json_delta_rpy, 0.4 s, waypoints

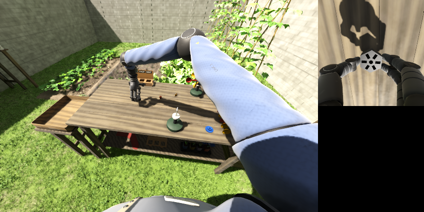R 896 157 894, 2 0 -100, -96 28 -2, 53, tips 0 -38 176, 15 38 178, -15 37 178. Base. Camera 141 -4 1509, 71 -3 -70, -5 -100 0

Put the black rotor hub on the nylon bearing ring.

{"arm": {"position": {"x": -101.7, "y": -106.5, "z": 72.8}, "rotation": {"roll": 0.0, "pitch": 0.6, "yaw": -2.5}, "grip": 0.25, "thumb": {"thumb_x": 0.0, "thumb_y": 9.0, "thumb_z": -1.6}, "index": {"index_x": 0.0, "index_y": -7.8, "index_z": -1.2}, "middle": {"middle_x": 0.0, "middle_y": -7.9, "middle_z": -1.2}}}
